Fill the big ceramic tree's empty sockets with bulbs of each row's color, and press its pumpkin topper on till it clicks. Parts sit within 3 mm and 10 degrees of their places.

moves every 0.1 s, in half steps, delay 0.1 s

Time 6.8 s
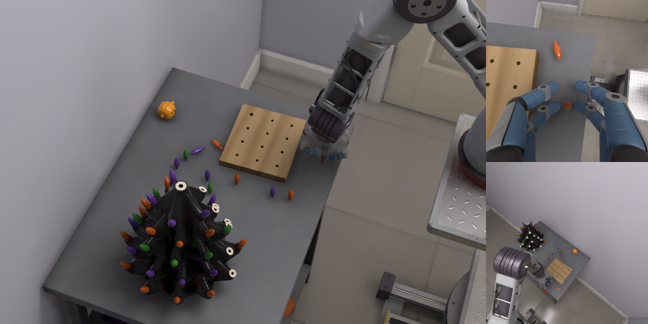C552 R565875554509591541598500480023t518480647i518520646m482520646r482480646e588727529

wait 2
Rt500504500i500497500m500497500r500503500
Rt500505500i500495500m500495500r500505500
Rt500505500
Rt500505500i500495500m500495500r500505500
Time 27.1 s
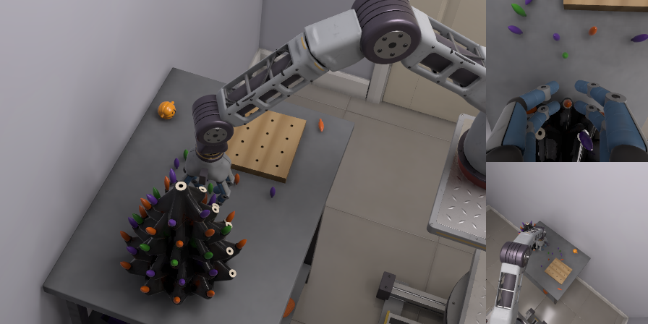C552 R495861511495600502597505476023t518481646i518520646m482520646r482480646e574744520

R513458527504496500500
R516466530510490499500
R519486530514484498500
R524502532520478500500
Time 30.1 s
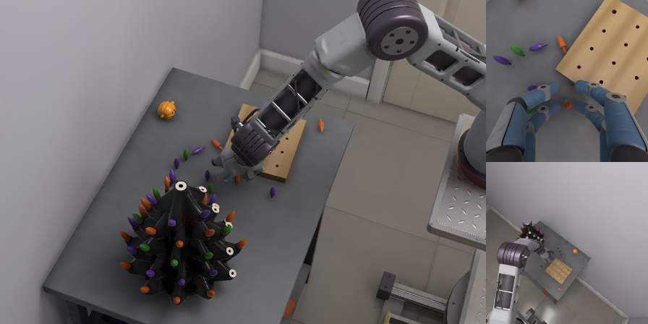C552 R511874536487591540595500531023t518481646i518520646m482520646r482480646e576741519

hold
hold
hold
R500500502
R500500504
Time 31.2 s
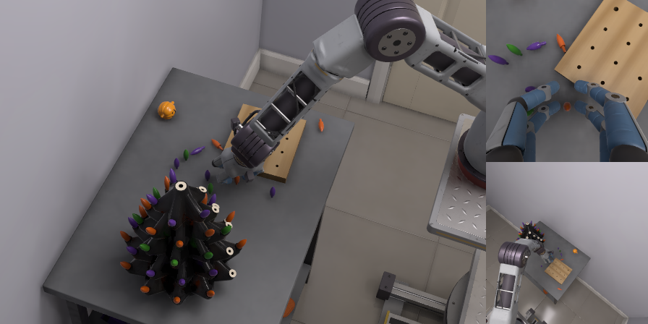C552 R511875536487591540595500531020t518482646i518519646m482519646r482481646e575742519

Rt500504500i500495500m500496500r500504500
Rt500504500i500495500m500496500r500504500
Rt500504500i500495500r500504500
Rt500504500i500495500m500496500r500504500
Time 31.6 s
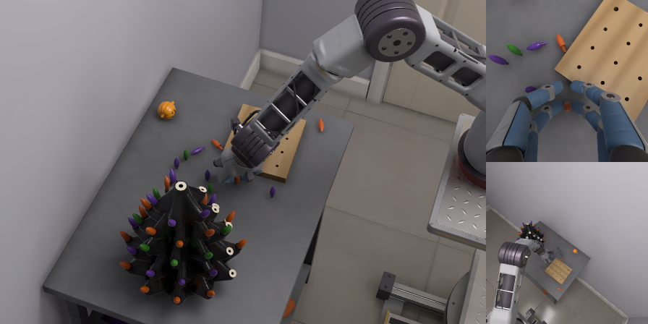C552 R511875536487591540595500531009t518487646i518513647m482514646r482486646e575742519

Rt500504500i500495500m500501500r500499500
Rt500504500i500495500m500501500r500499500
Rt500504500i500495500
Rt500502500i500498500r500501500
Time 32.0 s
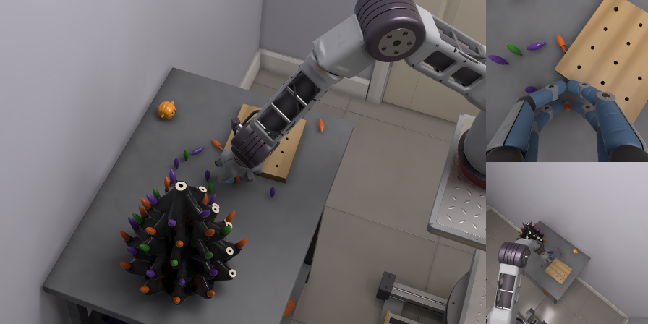C552 R511875536487591540595500531000t518492646i518507647m482514646r482486647e575742519

Rt500503498i500494497m500494498r500507498
R500494500t500501500i500497499m500499500r500501500
R500482500t500501500r500501500
R502466498t500504499i500494498m500496499r500504499
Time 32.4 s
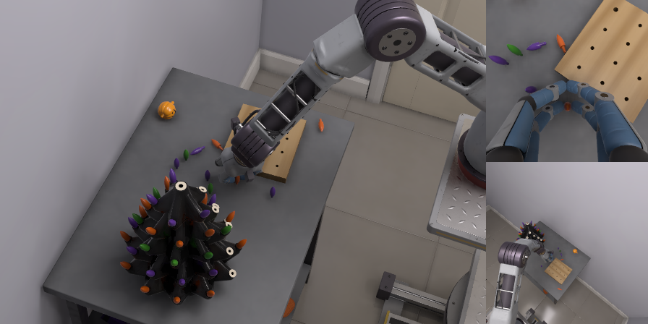C552 R511874536487591540595500531000t518493647i518506647m482514646r482487647e575742519

R502450498r500505498
R505446487498512502500m500495498r500505498
R511454471495528507500
R520468449493546513500
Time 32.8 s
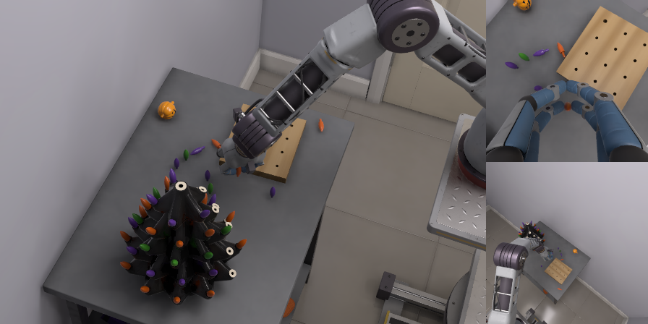C552 R512865535488591539597502526000t518493647i518506647m482513646r482488646e580736520

R527480435490560517500
R532486426488570517500
R531488422486574518500
R531484420488574519500
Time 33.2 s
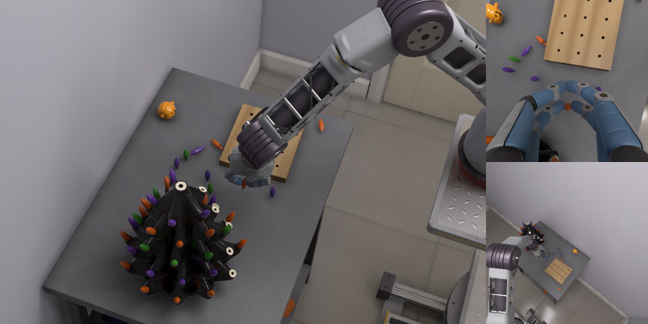C552 R518861521493593537598514484000t518493647i518506647m482513646r482488646e584733514

R531482420488574519500
R533478418486574518500t500503498
R533478416484574518500
R533478414486574518500
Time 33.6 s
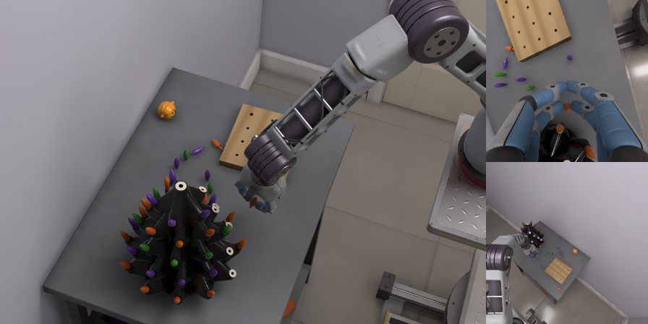C552 R524857505498595530574522437000t518493646i518506647m482513646r482488646e588731508

R531480414486574518500
R527484414486574516500i500495498
R518488413484574516500
R508492409484574516500
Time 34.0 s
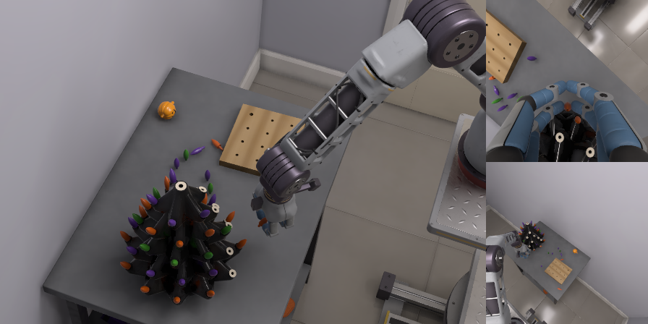C552 R530853487500598522530521407000t518493646i518505647m482513646r482488646e593728503

R497494404482574518500
R489496401482572516500t500503499
R483500401482566516500i500496498
R476508414485556514500
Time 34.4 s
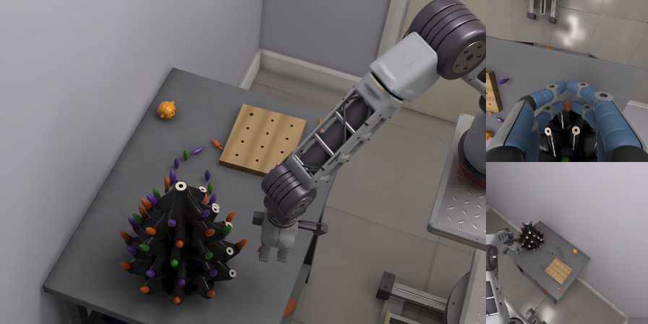C552 R529852467496599511479510403000t518493646i518505647m482513646r482488646e595729497

R477518436487542510500
R476528464491526505500
R477538491
R480536504
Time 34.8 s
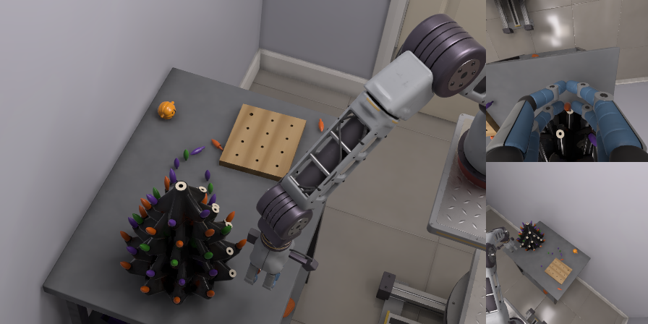C552 R525856456492600505454501411000t518493646i518506647m482513646r482488646e593734491

R487526508
R492512505t500502499
hold
hold
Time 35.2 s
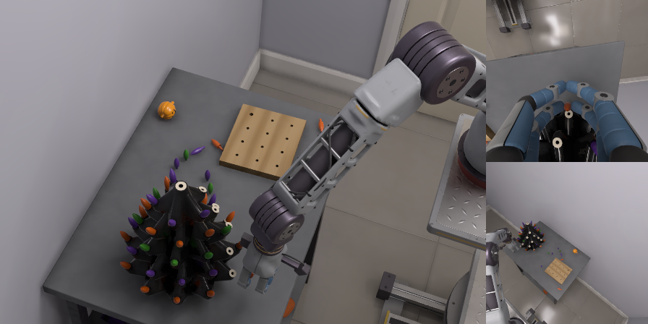C552 R522861457492600505454500411000t518493646i518506647m482513646r482488646e589737491

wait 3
R498500500
R494498503
R491496505
R489494505
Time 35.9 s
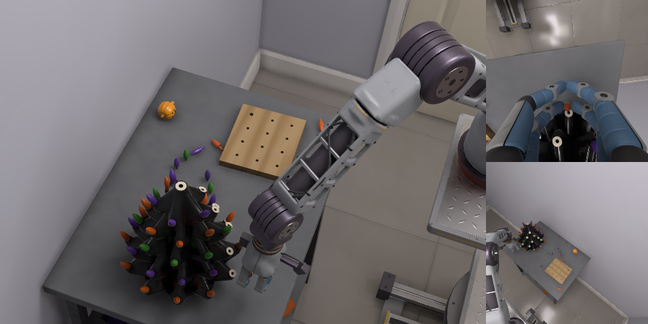C552 R521860457492600505454500411000t518493646i518505647m482513646r482488646e589737491

R488496503
R488496503
R491498505
R491496505
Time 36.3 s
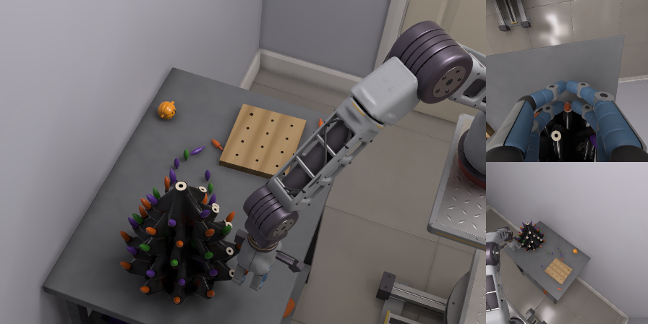C552 R519859458492600504454500411000t518493646i518505647m482513646r482488646e588738491

R491498505
R490498503
R492500503
R494502503
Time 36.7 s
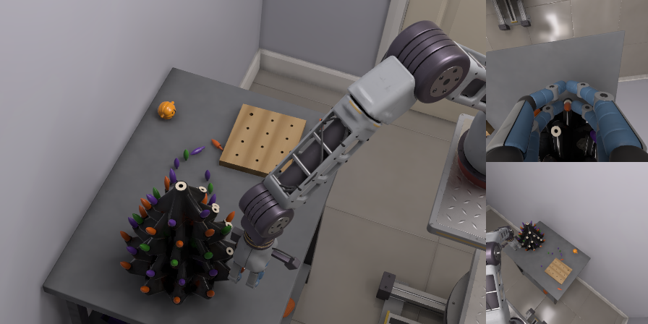C552 R517859459492600504454500411000t518493646i518505647m482513646r482488646e587738492

R496504502
R498506500
R498506500t500502498
R498506502
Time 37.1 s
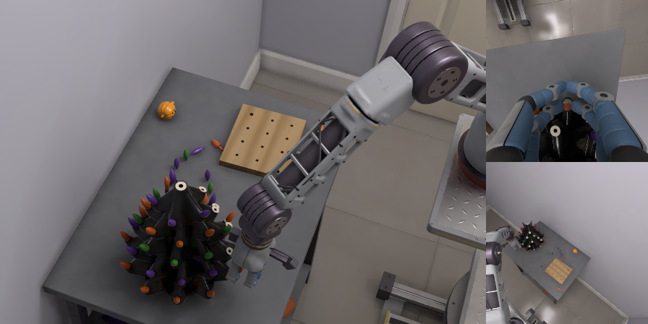C552 R516860459492600504454500411000t518493646i518505647m482513646r482488646e587739492

R498504502i500497498
R498506502i500497498
R496506500
R496506502
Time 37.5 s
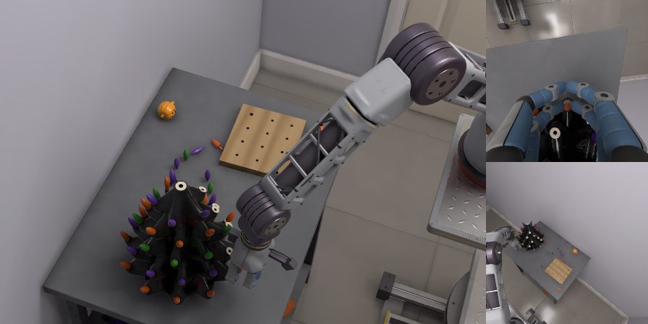C552 R516861460492600504454500411000t518492646i518505646m482513646r482488646e586740492

R496506502
R496506502
R496506500
R498504500
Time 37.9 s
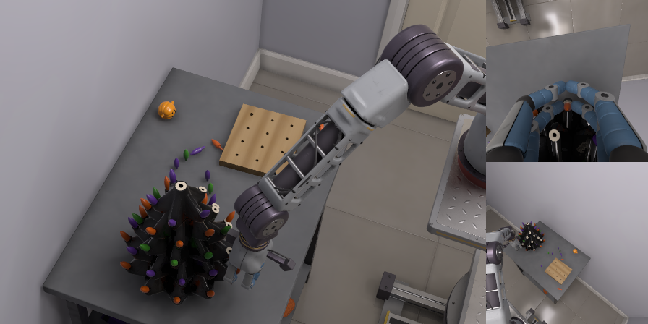C552 R515862460492600505454500411000t518492645i518505646m482513646r482488646e585741492

R498506502
R498504502
R498504502
R498504500
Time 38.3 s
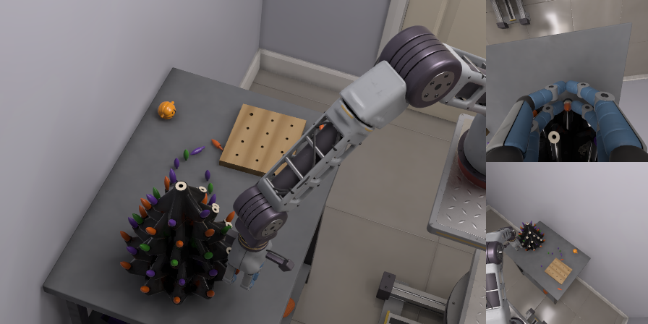C552 R515863460492600504454500411000t518492645i518505646m482513646r482488646e585741492

hold
R500500500
hold
hold
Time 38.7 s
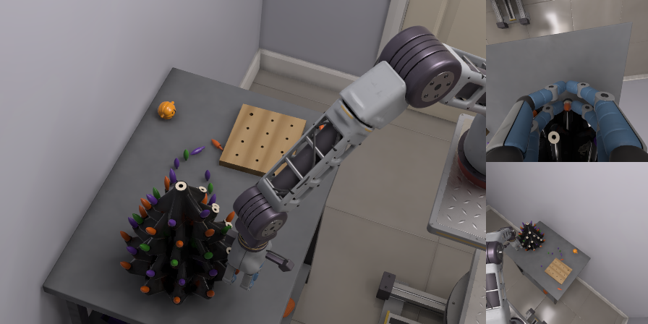C552 R515863460492600505454500411000t518492645i518505646m482513646r482488646e585741492

R500500500
hold
hold
hold
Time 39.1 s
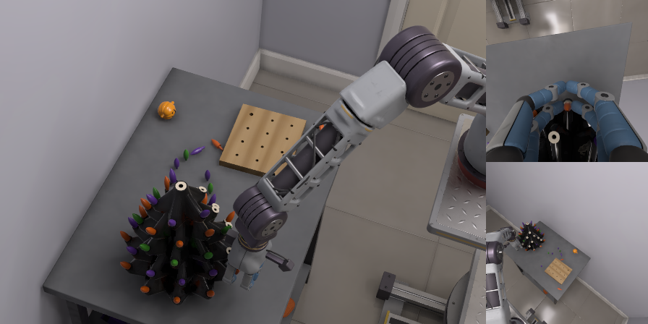C552 R515863460492600504454500411000t518492645i518505646m482513646r482488646e585741492

Rm500496499r500504499
Rt500497500i500503500m500499499r500500499
Rt500490501i500512501m500504500r500495500
Rt500487501i500516501m500506500r500493500
Rm500506501r500493501
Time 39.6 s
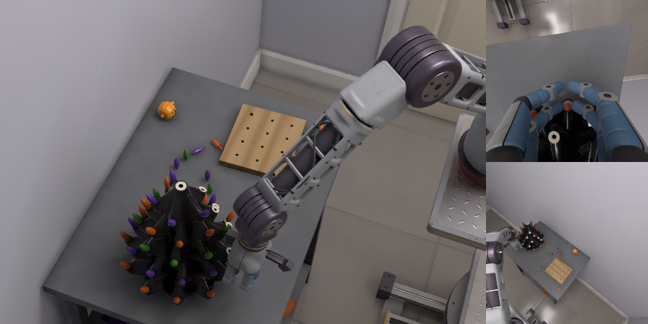C552 R515863460492600504454500411010t518486646i518512646m482515646r482485646e585741492

Ri500506500
R502496500t500499500r500498500
R506488497
R513476494500502500500
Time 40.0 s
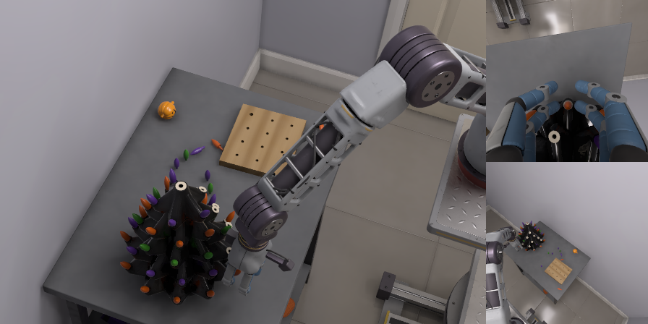C552 R515862460492600504454500411026t518479647i518521647m482520647r482480646e585741492

R522464496500506502500t500501500
R530458503498516502500i500499500
R539462522496534504500t500501500
R541472542495554507500
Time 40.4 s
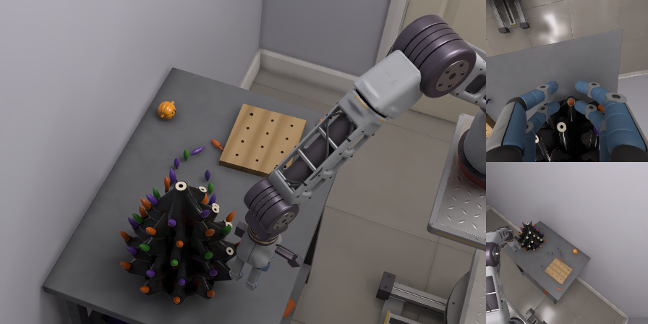C552 R520856460491600504447499415025t518480646i518520647m482520647r482480646e589736493

R539482556493568511500
R531488565491574511500
R520490570491574509500
R506492572491576507500
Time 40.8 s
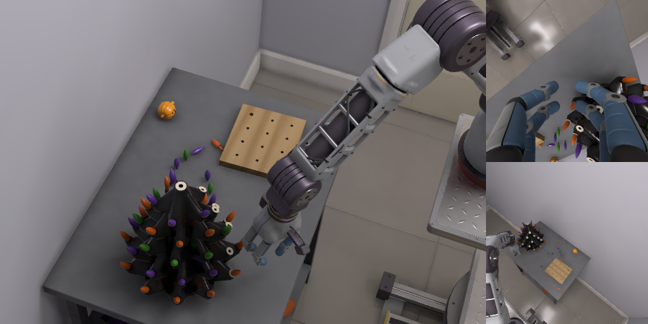C552 R527852472486599504415490448024t518480646i518520647m482520647r482480646e597727499

R492492571491576507500
R480492573491576507500
R470492574491576509500
R466496572491576509500
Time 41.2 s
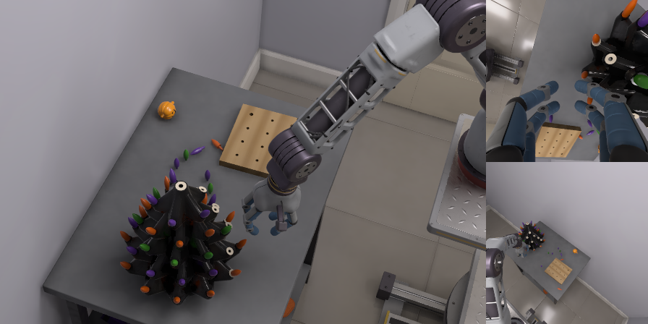C552 R525850486484599505401484499024t518480646i518520647m482520647r482480646e598723507

R468498570491576509500
R467500566491576509500
R469502564491576509500
R467506564489576509500
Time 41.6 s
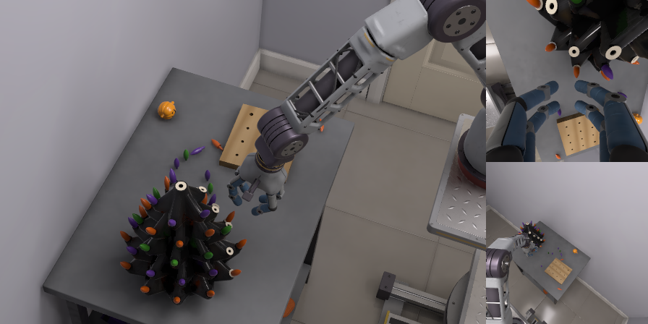C552 R518850500481598508416480550024t518480646i518520647m482520647r482480646e596723513

R467508562489576509500
R465508560489576509500
R464510558491576509500
R460512559491576509500
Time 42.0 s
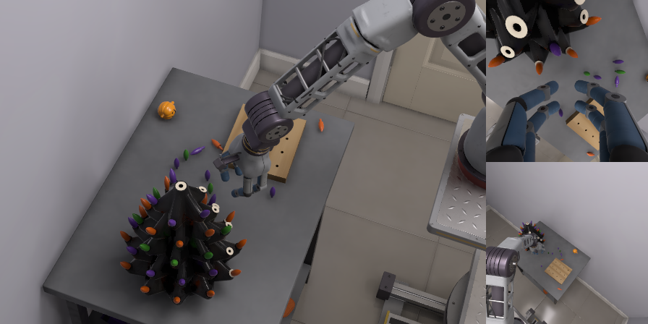C552 R511851513480597510454482587024t518480646i518520647m482520647r482480646e592725518

R458512557491576511500
R458514555489576511500
R460512553489576511500
R459512551489576511500
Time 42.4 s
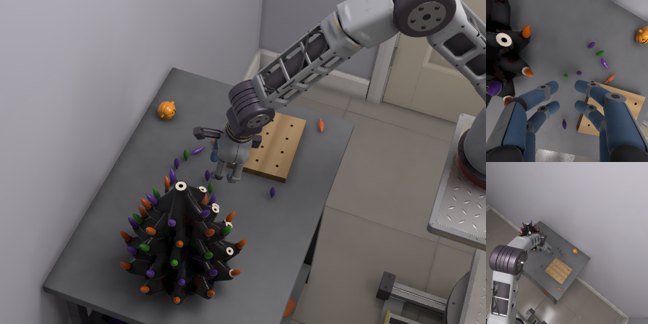C552 R503854524480597514506487599024t518480646i518520647m482520647r482480646e586730523

R459510551489574511500
R461516549489570511500
R468524540491560509500
R477534529495544507500
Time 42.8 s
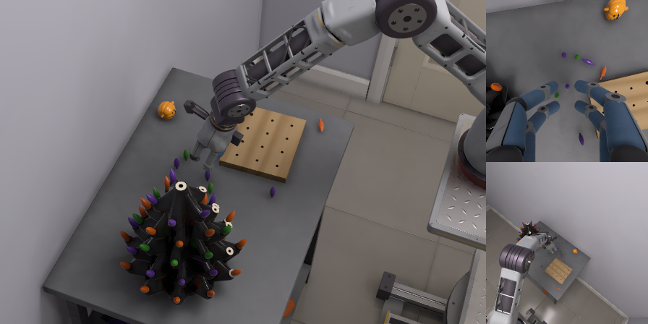C552 R495857535480597516554497584024t518480646i518520647m482520647r482480646e580735527

R488542515498524504500
R495542507
R500534500500502502500
R500520500
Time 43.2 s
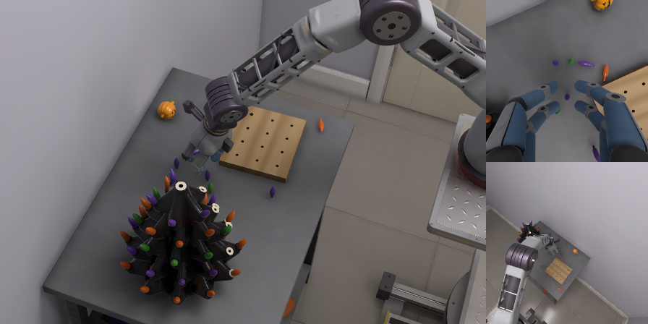C552 R493865538481597517566500575024t518480646i518520647m482520647r482480646e575741529

hold
hold
R500500500
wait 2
R500504500
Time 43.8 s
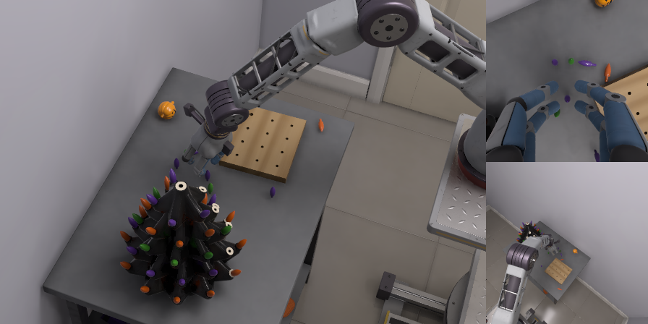C552 R493867538480596517566500575024t518480646i518520647m482520647r482480646e574742529

R500512500
R498524500
R498532500
R500534500
